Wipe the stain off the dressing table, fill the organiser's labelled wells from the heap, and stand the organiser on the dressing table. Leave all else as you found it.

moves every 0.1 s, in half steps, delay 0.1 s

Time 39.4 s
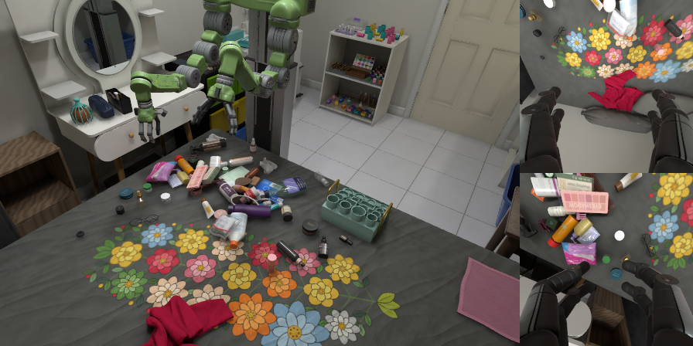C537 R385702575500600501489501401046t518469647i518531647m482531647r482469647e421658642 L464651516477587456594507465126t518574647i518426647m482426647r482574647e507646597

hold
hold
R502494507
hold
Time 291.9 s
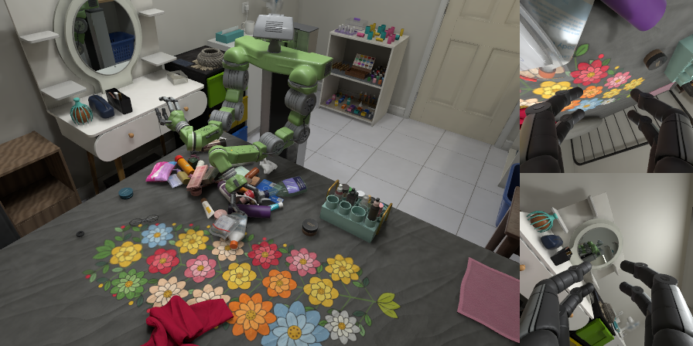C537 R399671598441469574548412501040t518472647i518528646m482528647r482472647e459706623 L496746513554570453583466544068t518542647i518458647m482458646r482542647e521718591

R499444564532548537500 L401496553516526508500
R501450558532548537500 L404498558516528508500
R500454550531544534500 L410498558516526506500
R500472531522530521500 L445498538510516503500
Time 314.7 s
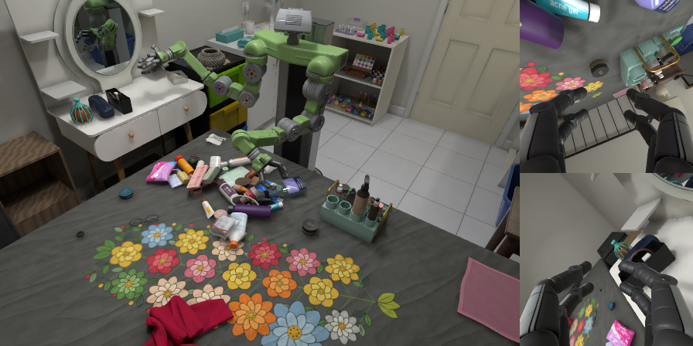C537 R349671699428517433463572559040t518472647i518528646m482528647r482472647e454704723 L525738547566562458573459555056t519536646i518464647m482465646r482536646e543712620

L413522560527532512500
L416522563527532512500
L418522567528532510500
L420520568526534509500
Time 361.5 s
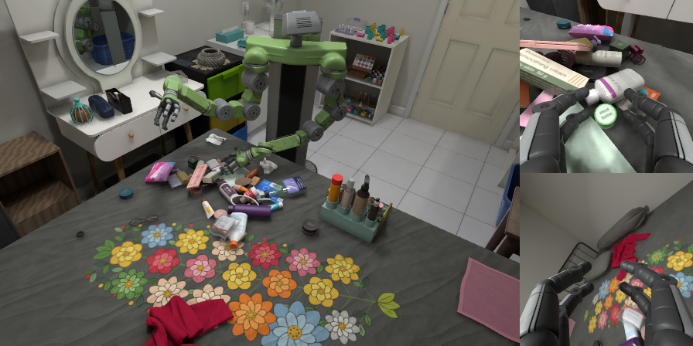C537 R411671557506517402436576509040t518472647i518528646m482528647r482472647e459706652 L461777623413550502502500600049t518532647i518467647m482468647r482533647e583739660

hold
Lt500495500i500505500m500505500r500495500
hold
Lt500495500i500505500m500505500r500495500
Lt500495500i500505500m500505500r500494500
Lt500495500i500505500m500505500r500495500
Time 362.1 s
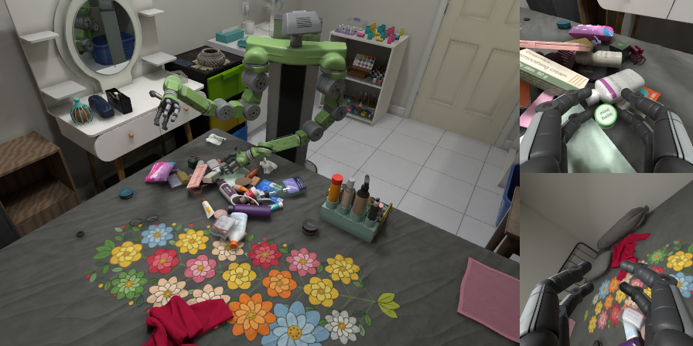C537 R411671557506517402436576509040t518472647i518528646m482528647r482472647e459706652 L461777623413550502502500600040t518528647i518472647m482472647r482529647e583739660

Lt500495500i500505500m500505500r500495500
Lt500495500i500505500m500505500r500494500
Lt500495500i500505500m500501500r500499500
Lt500495500i500505500
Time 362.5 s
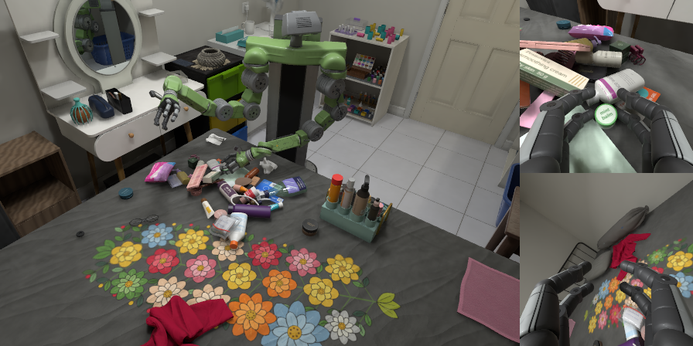C537 R411671557506517402436576509040t518472647i518528646m482528647r482472647e459706652 L461777623413550502502500600028t518521647i518477647m482476647r482524647e583739660

Lt500495500i500505500m500500499
Lt500495500i500505500
Lt500495500i500505500
Lt500495500i500505500
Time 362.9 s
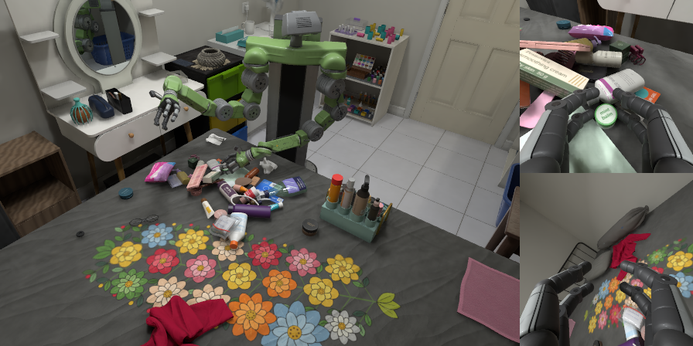C537 R411671557506517402436576509040t518472647i518528646m482528647r482472647e459706652 L461777623413550502502500600016t518515647i518483647m482475647r482524647e583739660

Lt500495500i500505500
Lt500495500i500505500m500500501
Lt500495500i500505500m500500501
Lt500495500i500505500m500501500
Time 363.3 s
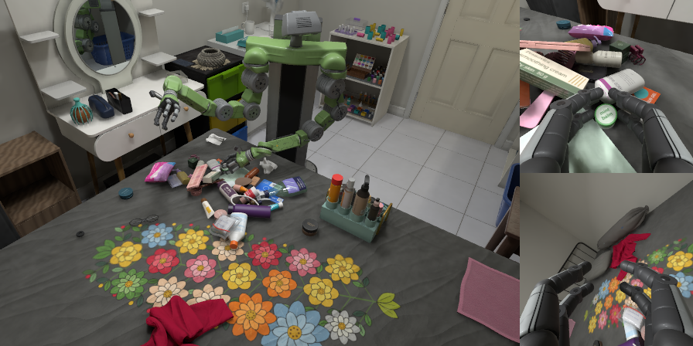C537 R411671557506517402436576509040t518472647i518528646m482528647r482472647e459706652 L461777623413550502502500600003t518508647i518489647m482475647r482524647e583739660

Li500505500m500500499
Lt500498499i500503499m500505499r500495499
Lt500494496i500510495m500512497r500488496
Lt500497498i500505497m500507499r500493498
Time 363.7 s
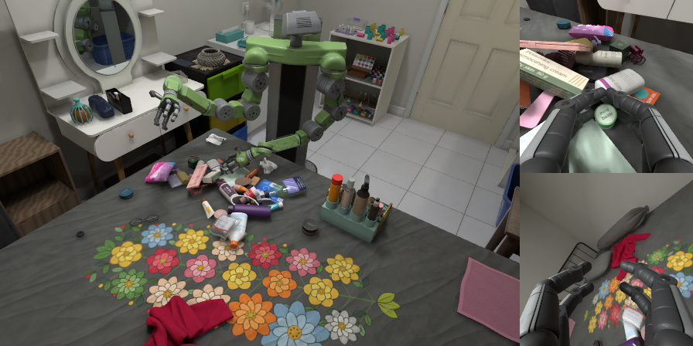C537 R411671557506517402436576509040t518472647i518528646m482528647r482472647e459706652 L461777623413550502502500600000t518506647i518492647m482475647r482524647e583739660

Li500504498
hold
hold
hold
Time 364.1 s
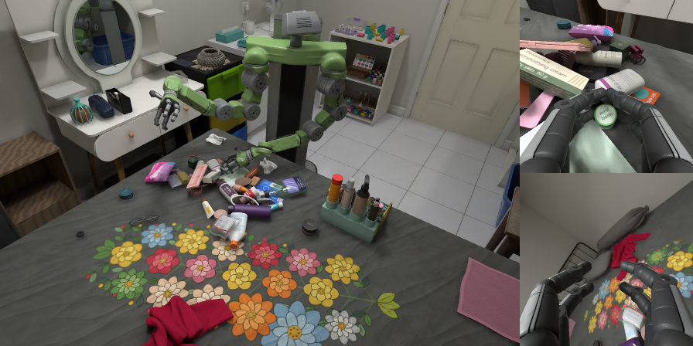C537 R411671557506517402436576509040t518472647i518528646m482528647r482472647e459706652 L461777623413550502502500600000t518505646i518493646m482476647r482523647e583739660

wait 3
Li500503498m500506498
Lt500498498
hold
Lt500498499
hold
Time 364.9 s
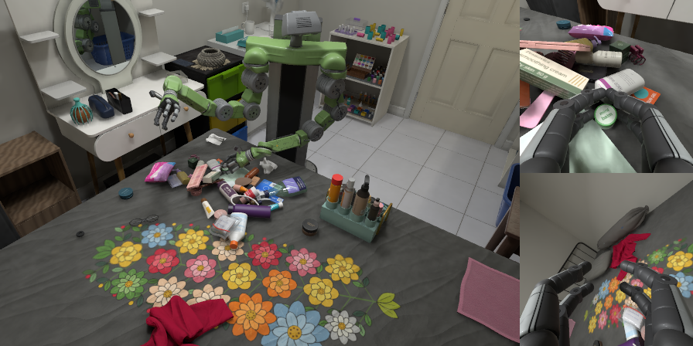C537 R411671557506517402436576509040t518472647i518528646m482528647r482472647e459706652 L461777623413550502502500600000t518506646i518492646m482476647r482523647e583739660

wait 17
L502492501
L502482501
L502466501
L502446501
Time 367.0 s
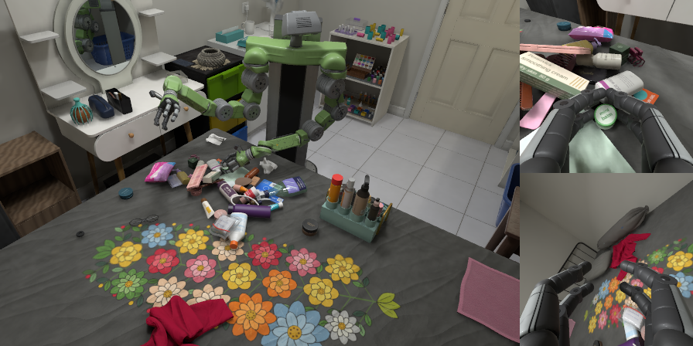C537 R411671557506517402436576509040t518472647i518528646m482528647r482472647e459706652 L462775623413550502502500600000t518505646i518492646m482476647r482523647e583738660

L500438500
L500448500
L502468501
hold
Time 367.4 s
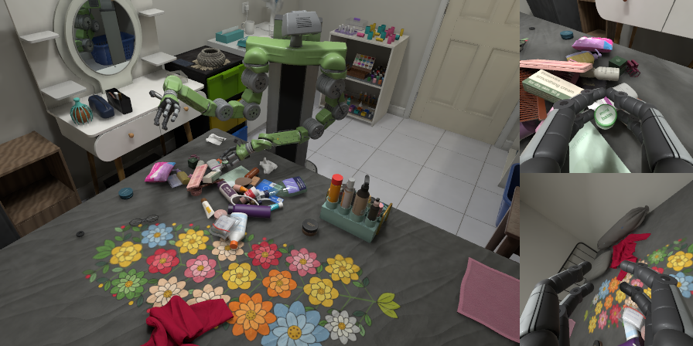C537 R411671557506517402436576509040t518472647i518528646m482528647r482472647e459706652 L462765623413550501502500600000t518505646i518492646m482476647r482523647e583735660

Li500504499
hold
hold
Lt500497499
hold
hold
Lt500498499
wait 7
L504482495500498500500
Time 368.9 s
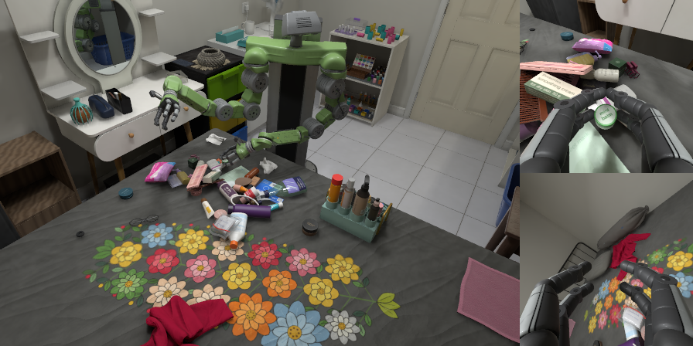C537 R411671557506517402436576509040t518472647i518528646m482528647r482472647e459706652 L462764623413550502502500600000t518505646i518493646m482476647r482523647e583735660

L506464490
L511440478500498497500
L518422466501496496500
L528410453501494496500
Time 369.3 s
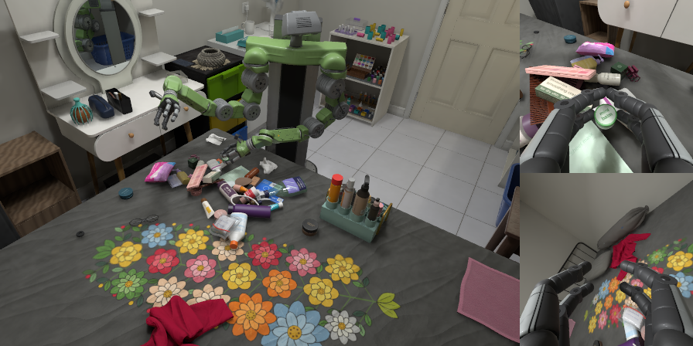C537 R411671557506517402436576509040t518472647i518528646m482528647r482472647e459706652 L463757620414551501501500600000t518506646i518493646m482476647r482523647e583733659

L536410444501492496500
L545416436502492494500
L552422431504492495500
L556430430504490495500
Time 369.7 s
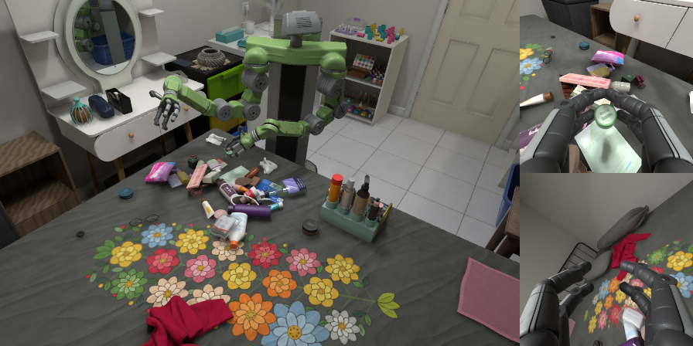C537 R411671557506517402436576509040t518472647i518528646m482528647r482472647e459706652 L470739609416554497495498600000t518506646i518493646m482476647r482523647e582726656

L563436428504490495500
L569442430502490494500
L575446429502490494500
L579452430504490495500
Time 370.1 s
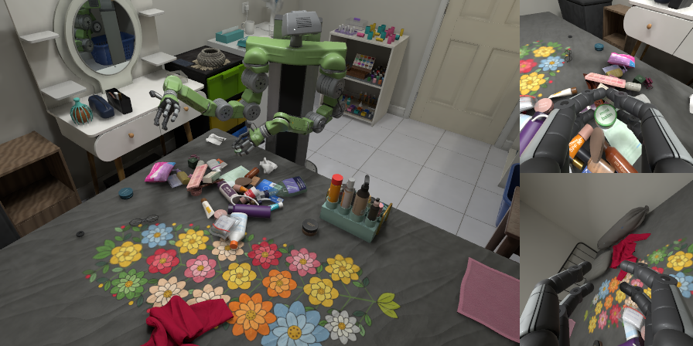C537 R411671557506517402436576509040t518472647i518528646m482528647r482472647e458706652 L482726593418556493489496599000t518506646i518493646m482476647r482523647e583720651

L580456432505490497500
L583460434503490497500
L588462438503490497500
L591466441504490498500
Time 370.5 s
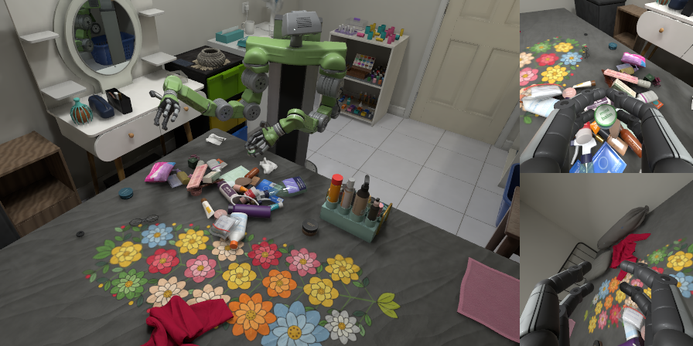C537 R411671557506517402436576509040t518472647i518528646m482528647r482472647e458706652 L499717579420559489482494598000t518506646i518493646m482476647r482523647e585716644

L596468442504490498500
L597472446503492497500
L600474448501492498500
L602478452503492500500
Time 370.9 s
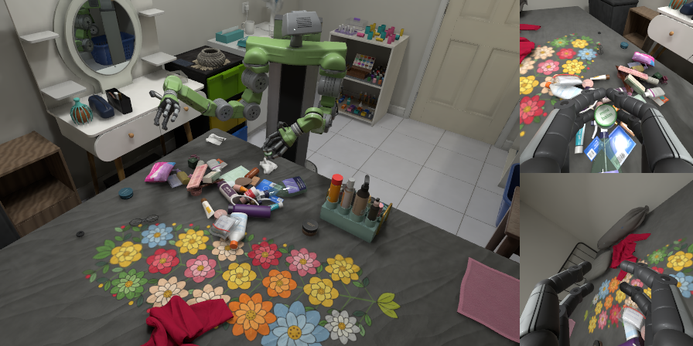C537 R411671557506517402436576509040t518472647i518528646m482528647r482472647e458706652 L519710566422560485475491596000t518506646i518493646m482476647r482523647e589713638

L604478456503490500500
L606480461502490501500
L609484463502492501500
L609486466500492500500
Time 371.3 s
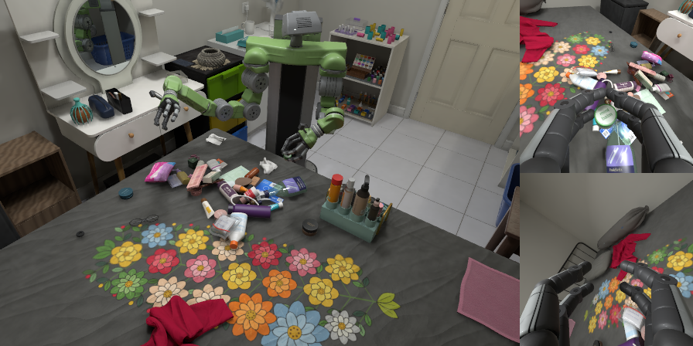C537 R411671557506517402436576509040t518472647i518528646m482528647r482472647e458706652 L540706556422560481469490595000t518506646i518493646m482476647r482523647e596709633

L608488470500492500500
L611490476500490500500
L606494479502492501500
L570496488
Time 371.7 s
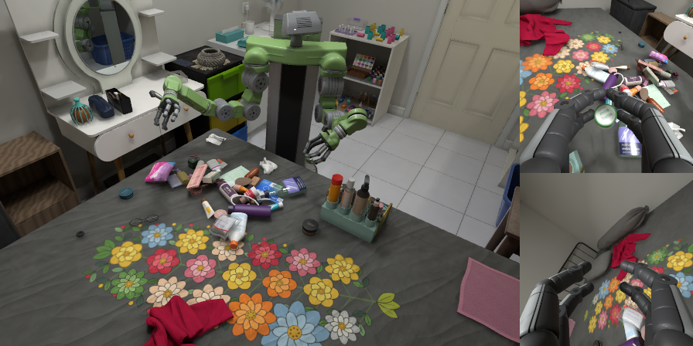C537 R411671557506517402436576509040t518472647i518528646m482528647r482472647e458706652 L563704549423560477464489592000t518506646i518493646m482476647r482523647e604705630

L527498496500498500500
Le502546476
Le504546477
hold
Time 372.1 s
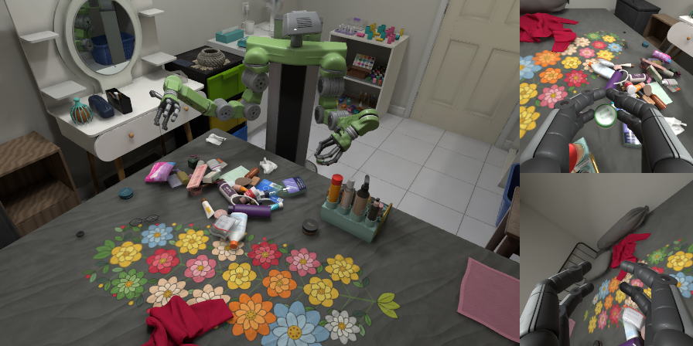C537 R411671557506517402436576509040t518472647i518528646m482528647r482472647e458706652 L572704547424560475462488592000t518506646i518493646m482476647r482523647e607704629

hold
L548500496499496502500
L593500492499492502500
L617500491497492503500
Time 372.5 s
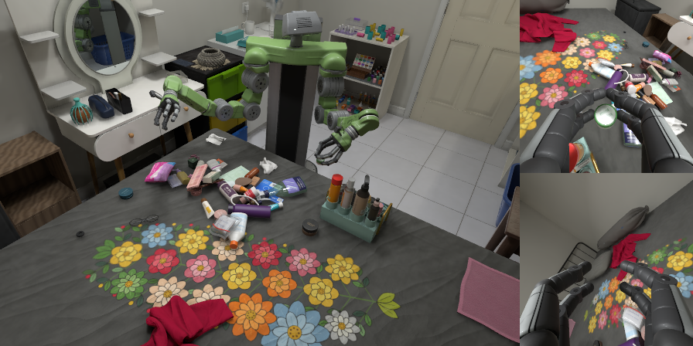C537 R410671557506517402436576509040t518472647i518528646m482528647r482472647e458706652 L575704547424560475461489591000t518506646i518493646m482476647r482523647e608704629

L616504492497492503500
L618508496497492503500
L614512501497492500500
L614516507497490500500
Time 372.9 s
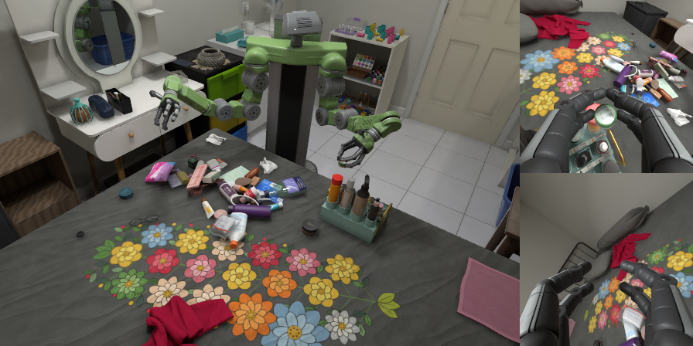C537 R411671557506517402436576509040t518472647i518528646m482528647r482472647e458706652 L599705544424557469456489589000t518506646i518493646m482476647r482523647e618701628

L612520510496490502500
L612526513496490502500
L609534516494492501500
L606540520494492501500
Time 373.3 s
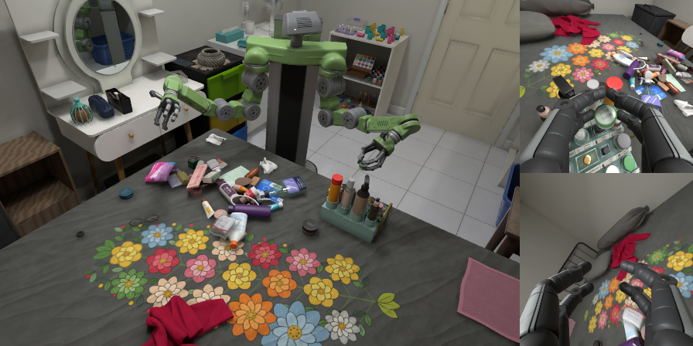C537 R411671557506517402436576509040t518472647i518528646m482528647r482472647e458706652 L622709545425555463450491586000t518506646i518493646m482476647r482523647e628700628

L601548522494490501500
L594556524494490501500
L588566526494490501500
L579578524493492499500
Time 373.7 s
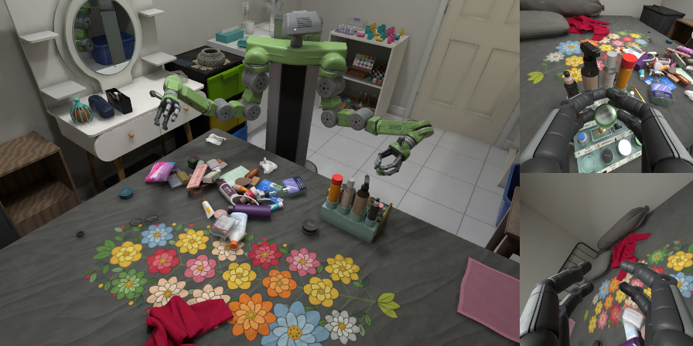C537 R411671557506517402436576509040t518472647i518528646m482528647r482472647e458706652 L644719549427553456445493583000t518506646i518493646m482476647r482523647e637702631

L567590522494492498500
L551598517494492498500
L537604512496492499500
L523608506496494499500
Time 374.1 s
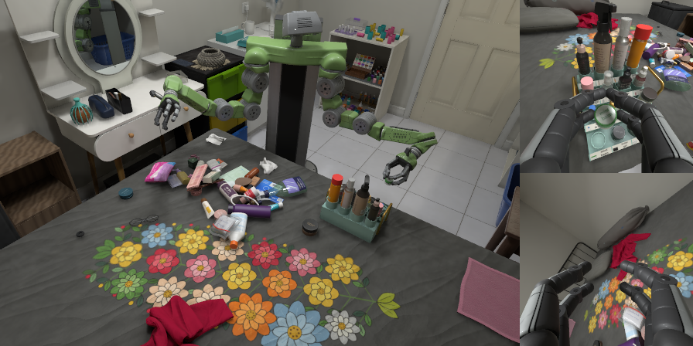C537 R411671557506517402436576509040t518472647i518528646m482528647r482472647e458706652 L658737553430551450440497580000t518506646i518493646m482476647r482523647e643711633

L513606500497496497500
L503596497497496497500
L498582496i500503499
L495564496
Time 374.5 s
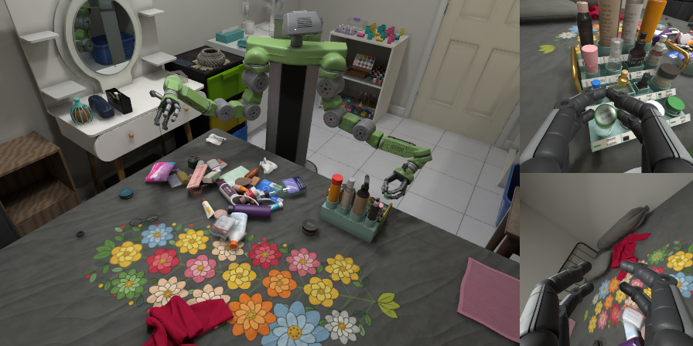C537 R411671557506517402436576509040t518472647i518528646m482528647r482472647e458706652 L662761553432550446438500578000t518506646i518493646m482476647r482523647e644722634

L498544499
L499522502i500503498
L499506502
hold
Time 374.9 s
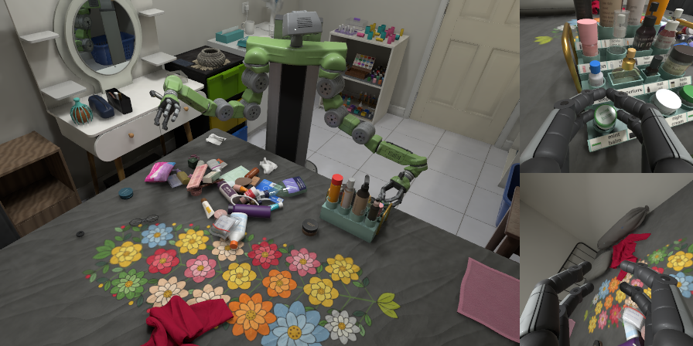C537 R411671557506517402436576509040t518472647i518528646m482528647r482472647e458706652 L662770553432550446438500578000t518505646i518492646m482476647r482523647e645724633

hold
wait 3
L499496502
hold
hold
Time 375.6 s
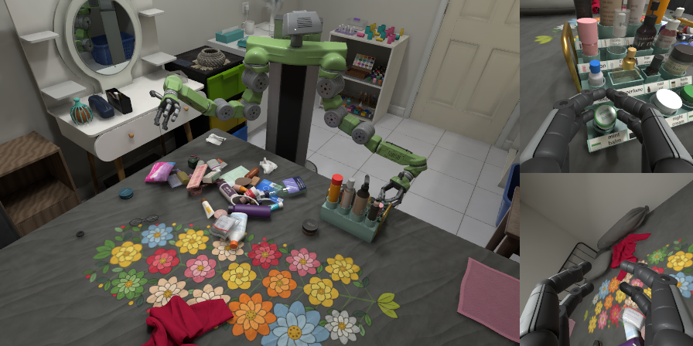C537 R411671557506517402436576509040t518472647i518528646m482528647r482472647e458706652 L661769553432550446438500578000t518505646i518492646m482476647r482523647e644724633

hold
hold
Li500504499
hold
Lt500497499
hold
hold
Lt500498499
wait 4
L500504497
L497510495
L498514496
L498514499
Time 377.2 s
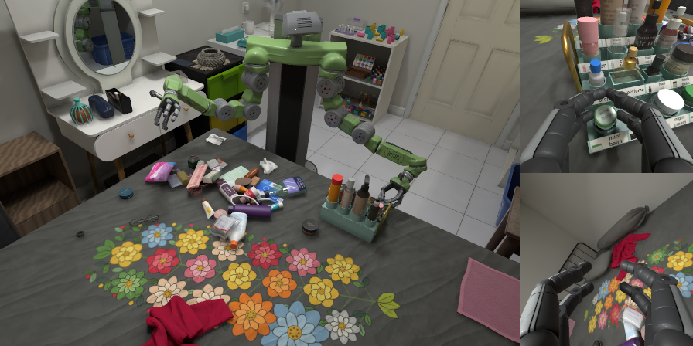C537 R411671557506517402436576509040t518472647i518528646m482528647r482472647e458706652 L661770552432550446438500578000t518505646i518492646m482476647r482523647e644724633

L500514500
L499514502
L500510503
hold
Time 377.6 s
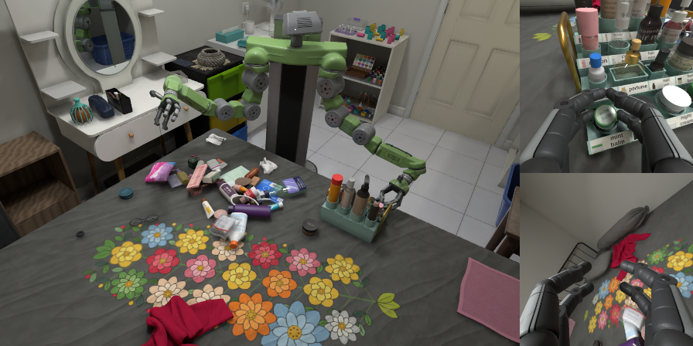C537 R411671557506517402436576509040t518472647i518528646m482528647r482472647e458706652 L661774552432550446438500578000t518505646i518492646m482476647r482523647e645725632

hold
L499498502
hold
hold
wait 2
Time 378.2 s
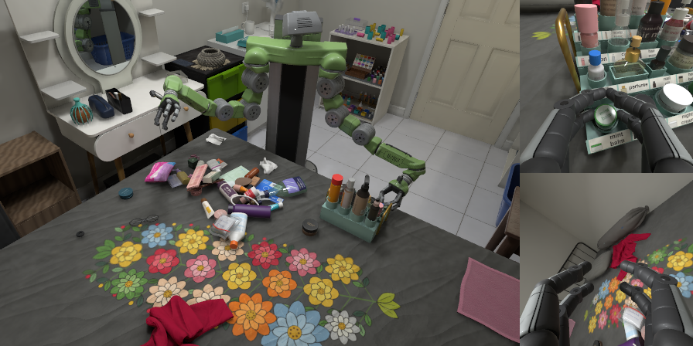C537 R411671557506517402436576509040t518472647i518528646m482528647r482472647e458706652 L661774552432550446438500578000t518505646i518492646m482476647r482523647e645725632

Lt500498499
Lt500503500i500498499m500504499r500497499
Lt500514501i500488501m500499500r500501500
Lt500521501i500481501m500496500r500505500
Lt500518500i500482501
Lm500497500r500504500
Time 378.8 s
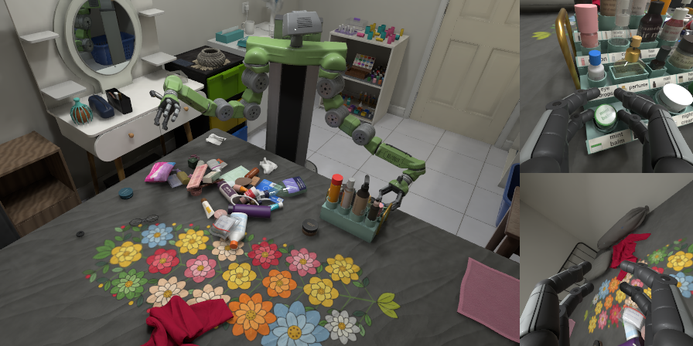C537 R411671557506517402436576509040t518472647i518528646m482528647r482472647e458706652 L661774552432550446438500578026t518522647i518480647m482474647r482526647e645725632

Lr500502500
hold
hold
L509492508
L520484517
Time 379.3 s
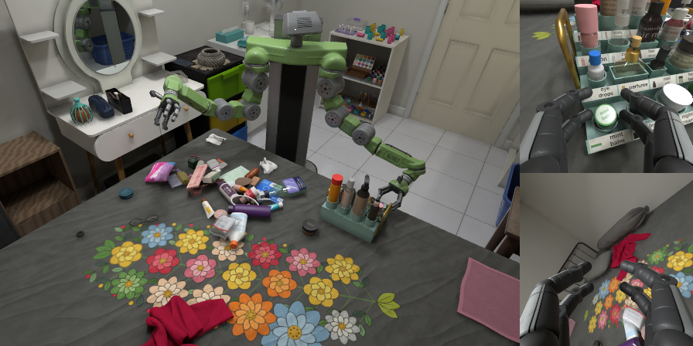C537 R411671557506517402436576509040t518472647i518528646m482528647r482472647e458706652 L661774552432550446438500578039t518528646i518472647m482472647r482528647e645725633

L535470529
L548458540
L545454537
L529460527
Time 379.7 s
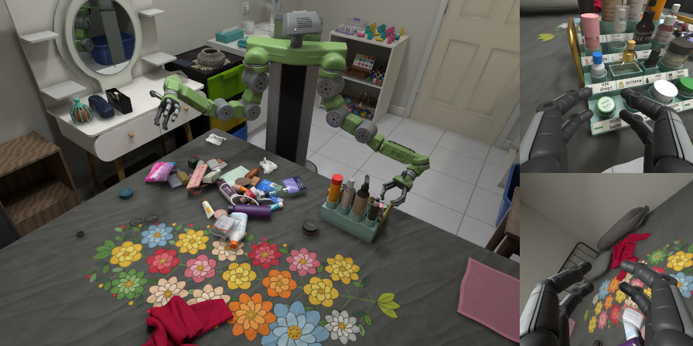C537 R411671557506517402436576509040t518472647i518528646m482528647r482472647e458706652 L668769557433550446437500578040t518528646i518472647m482472647r482528647e648722634

L514476514
hold
hold
hold
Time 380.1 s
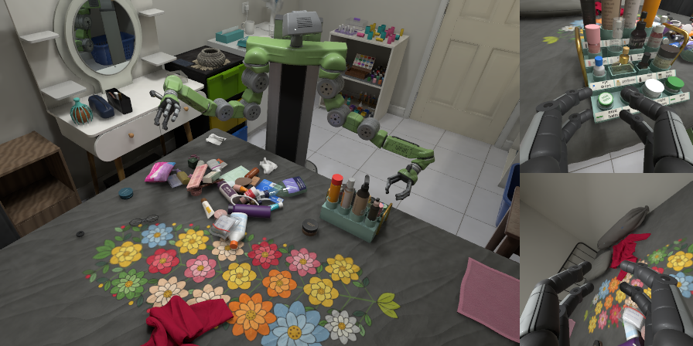C537 R411671557506517402436576509040t518472647i518528646m482528647r482472647e458706652 L672764560432550446438500578040t518528646i518472647m482472647r482528647e651719636

R489498517499504502500 L485486503t500506500i500495500m500495500r500505500
R475498536499510502500 L468470504t500511500i500489500m500489500r500510500
R457500561500514503500 L445452509t500513500i500487500m500487500r500513500
R445498579500518503500 L429438511
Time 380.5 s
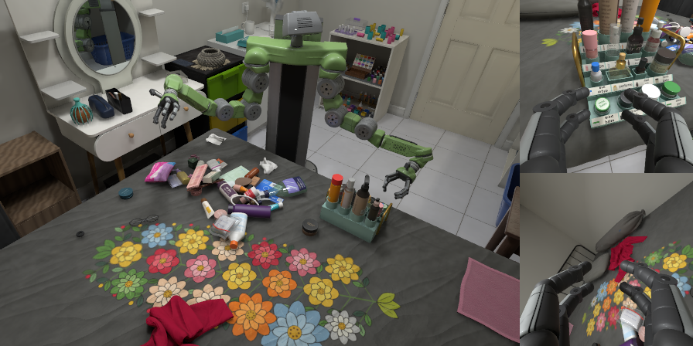C537 R406671563500517401436575513040t518472647i518528646m482528647r482472647e458707656 L666759561433550446437500578058t518537646i518463647m482463647r482536647e645720638

R437500588500520503500 L416428510499500502500
R434500591500520503500 L413426511
R433498593501520506500 L413426508e437496526
R433498593501522506500 L414422506e445498522
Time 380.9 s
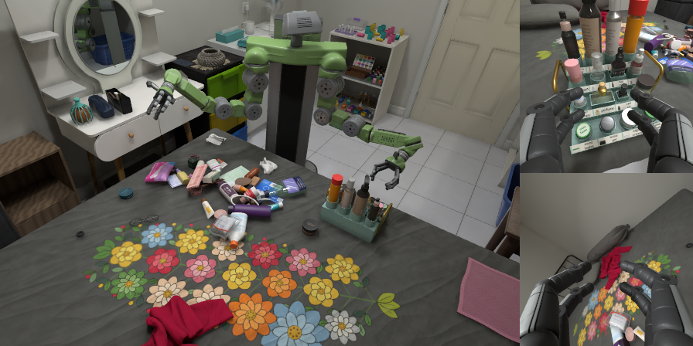C537 R394671580487517402436574521040t518472647i518528646m482528647r482472647e458709662 L651746563433550445437500577067t518542646i518459647m482458647r482542647e633719643

R433500593500522503500e496500520 L418420499502506501500e458504509
R435500594500522503500 L418418492503510500500
R435500594502522504500 L416422482504512498500
R436496592502522504500 L413426477505514497500
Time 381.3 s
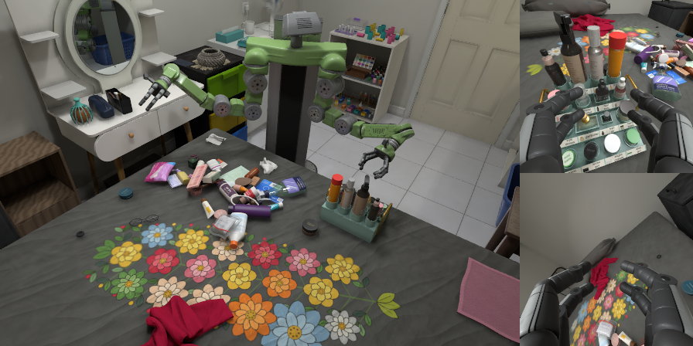C537 R378671602470517406439572533040t518472647i518528646m482528647r482472647e455709672 L631727562432552449440500580067t518542646i518458647m482458647r482542647e622717646

R434498591502522504500 L409436471507516495500
R434498591502522504500 L406444469508516494500
R436500590502522504500 L402452468508518494500
R442498585500520503500 L400458466506520492500
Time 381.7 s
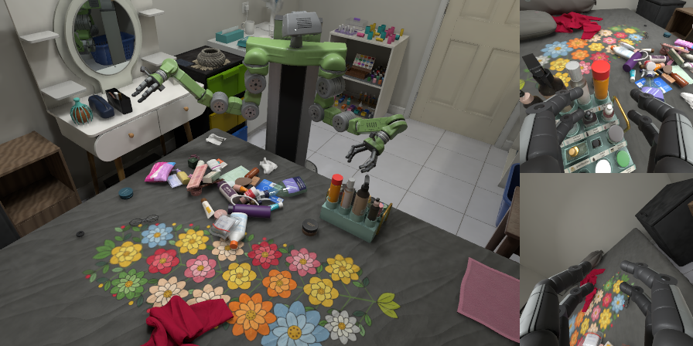C537 R364671621455517412443570543040t518472647i518528646m482528647r482472647e452708678 L611716556429558461450498587067t518542646i518458647m482458647r482542647e618711639

R455498567500516503500 L399468465508522491500
R469498547500512503500 L395474467509522489500
R484500526 L395480470507522488500
R495498509 L392486473506524487500
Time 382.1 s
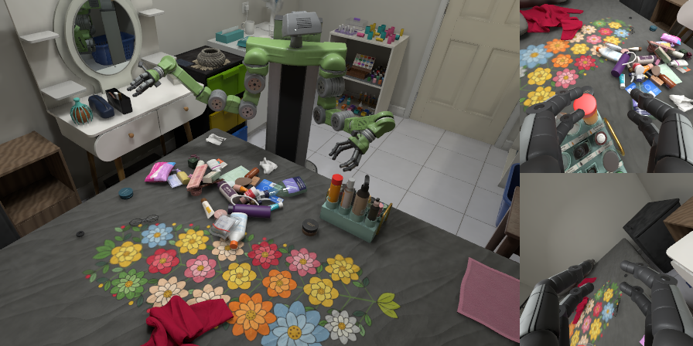C537 R357671631448517416445569548040t518472647i518528646m482528647r482472647e450708682 L589710549429566476464495593067t518542646i518458647m482458647r482542647e612704629

L390492476504524485500
L389496480504524485500
L389500486503524487500
L388504490502524486500
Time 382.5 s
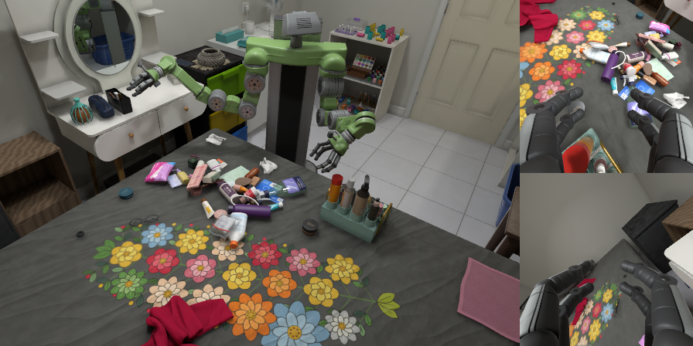C537 R356671631448517416445569548040t518472647i518528646m482528647r482472647e450707682 L568710546433573490479495598067t518542646i518458647m482458647r482542647e605700622

L389506496500524484500
L389508502500526484500
L389512509500526484500
L396514512500524484500
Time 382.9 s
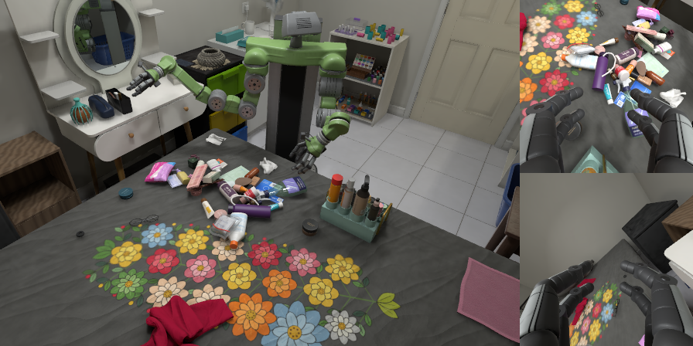C537 R356671631448517416445569548040t518472647i518528646m482528647r482472647e450707682 L541712546442582504500495600067t518542646i518458647m482458647r482542647e590693612

L434508510498514490500
hold
hold
hold
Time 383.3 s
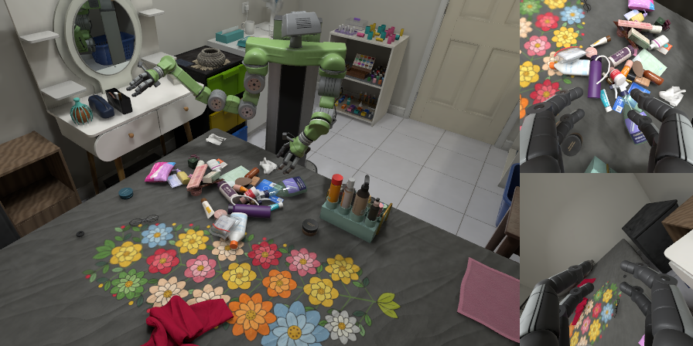C537 R356671631448517416445569548040t518472647i518528646m482528647r482472647e450707682 L533713547447584507506495600067t518542646i518458647m482458647r482542647e584692611

hold
hold
hold
R502498501 L503500500
hold
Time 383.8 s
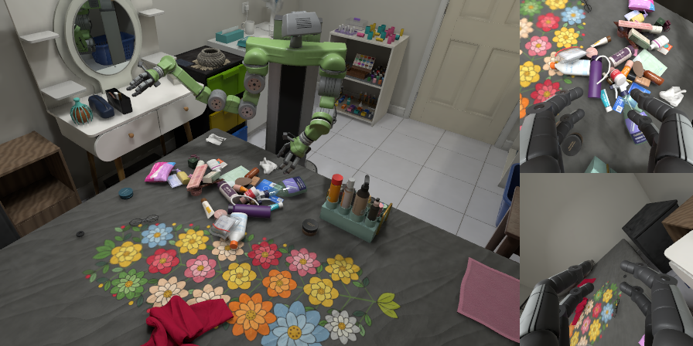C537 R356671631448517416445569548040t518472647i518528646m482528647r482472647e450707682 L533713547446584507505496600067t518542646i518458647m482458647r482542647e585692611

hold
R502498501
hold
Re506490499 L478502508500506497500
L435510519498516490500
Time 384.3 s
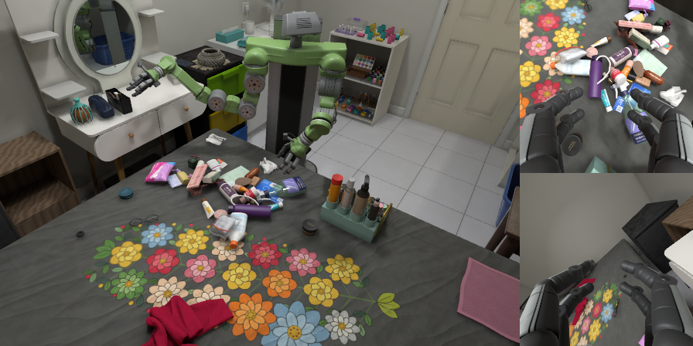C537 R356671631448517416445569548040t518472647i518528646m482528647r482472647e450707682 L533714547446584507505496600067t518542646i518458647m482458647r482542647e585692611

L402516530497524485500
L393520538496526483500
L394520542493526484500
L401520547492526485500
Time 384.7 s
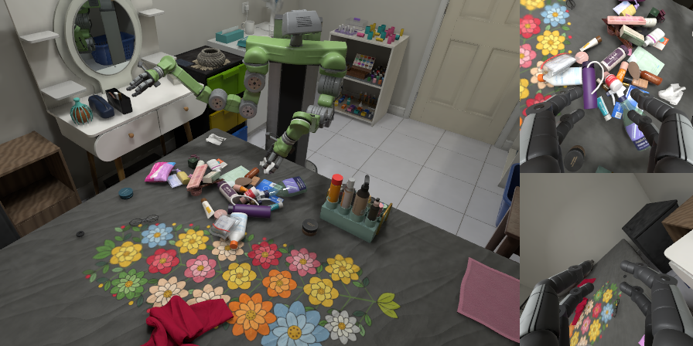C537 R356672631448517416446569548040t518472647i518528646m482528647r482472647e451706682 L516717552456589513520496598067t518542646i518458647m482458647r482542647e573689610

L403522554490526487500
L406522560490526487500
L409524565490526487500
L413526570489526488500
